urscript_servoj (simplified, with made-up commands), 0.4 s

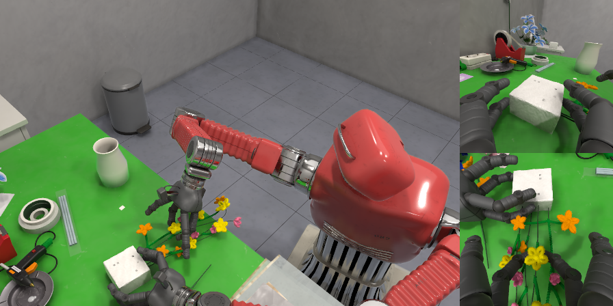R joints -20 89 82 137 -92 97 -26, 481 -407 55, 54 -12 -84, -31 -95 -7, 126, tips 18 -93 137, 18 89 139, -18 15 147, -18 -15 147. L joints 113 -18 -87 50 -30 22 -150, 620 -420 51, 4 -99 -14, -99 -5 8, 87, tips 18 52 147, 18 -51 147, -18 -53 147, -18 53 146. Torso joints 84. Camera 885 29 884, -61 -39 -69, -54 84 0
right: servoj([-0.3565, 1.5608, 1.4310, 2.3956, -1.6141, 1.6927, -0.4560])
right: rq_move(0)
right: set_thumb([0.018, -0.093, 0.137])
right: set_index([0.018, 0.089, 0.139])
right: set_middle([-0.018, 0.015, 0.147])
right: set_ring([-0.018, -0.015, 0.147])
left: servoj([1.9792, -0.3116, -1.5226, 0.8767, -0.5278, 0.3794, -2.6210])
left: rq_move(79)
left: set_thumb([0.018, 0.052, 0.147])
left: set_index([0.018, -0.051, 0.147])
left: set_middle([-0.018, -0.053, 0.147])
left: set_ring([-0.018, 0.053, 0.146])
set_torso([0.084])

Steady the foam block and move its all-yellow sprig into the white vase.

right: servoj([-0.3670, 1.5622, 1.4154, 2.3892, -1.6347, 1.6738, -0.4602])
right: set_thumb([0.018, -0.093, 0.136])
right: set_index([0.018, 0.090, 0.139])
right: set_middle([-0.018, 0.014, 0.147])
right: set_ring([-0.018, -0.015, 0.146])
left: servoj([1.9787, -0.3118, -1.5218, 0.8757, -0.5279, 0.3808, -2.6221])
left: rq_move(78)
left: set_index([0.018, -0.052, 0.146])
left: set_middle([-0.018, -0.052, 0.147])
left: set_ring([-0.018, 0.052, 0.147])
